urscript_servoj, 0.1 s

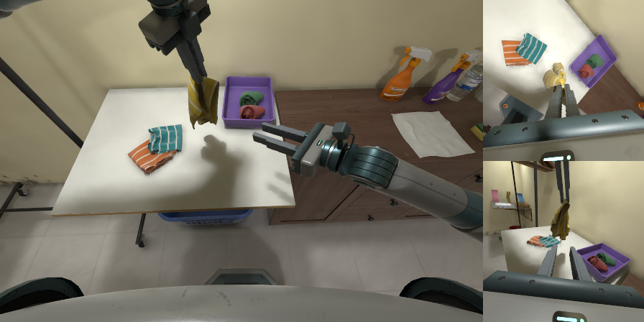R joints 29 52 -51 143 26 -36 32, 497 -55 1023, 57 79 -24, 81 -59 0, 32. L joints 101 34 -83 111 92 -90 129, 592 104 1127, 22 -11 -97, 76 -61 24, 9. Torso joints 730. Base. Head 0 56. Camera 126 -1 1443, 56 0 -83, 0 -100 0
servoj([0.5014, 0.9084, -0.8842, 2.4891, 0.4461, -0.6288, 0.5535]) # right
rq_move(192) # right
servoj([1.7613, 0.5912, -1.4478, 1.9387, 1.6070, -1.5725, 2.2593]) # left
rq_move(238) # left
set_torso([0.730])
set_base([0.000, 0.000, 0.0000])
set_head([0.0004, 0.9774])

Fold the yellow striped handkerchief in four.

servoj([0.5061, 0.8085, -0.8831, 2.4836, 0.3610, -0.7406, 0.5888]) # right
rq_move(191) # right
servoj([1.7763, 0.5736, -1.4631, 1.9348, 1.5951, -1.5921, 2.4177]) # left
rq_move(245) # left
set_base([0.000, 0.000, -0.0001])
set_head([0.0029, 0.9746])
